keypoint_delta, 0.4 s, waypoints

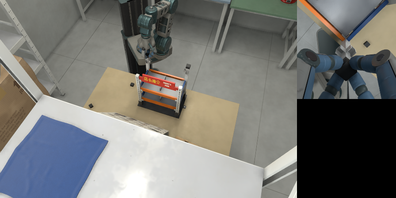R -57 1108 1039, -1 100 0, -93 -1 36, 19, tips 0 -21 156, 20 0 157, 0 18 157, -19 0 157. Base. Camera 1481, -4 85 53, 100 4 0

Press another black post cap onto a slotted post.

R500505500486501506514501495t500519490i469500480m500468479r531500480 B500500500
